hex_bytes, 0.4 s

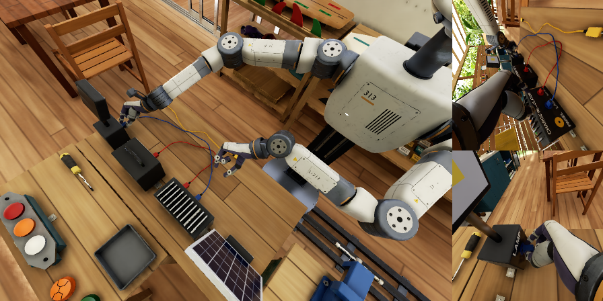R -366 731 507, -49 66 -57, -65 16 74, 1, tips 6 39 121, 15 63 125, 7 46 62, -10 43 56, -22 42 51. L 44 631 275, -49 70 -52, 66 -9 -75, 18, tips 15 -24 124, 15 -70 126, 7 -44 74, -10 -40 66, -21 -39 60. Base. Camera 791, 8 87 48, 100 -9 0

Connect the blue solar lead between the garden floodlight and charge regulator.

8177FE80B800800800FFF800800800800800800800800800800800800800800800800800800800800800CFC800800800800800800800800800800800800800800800800800800
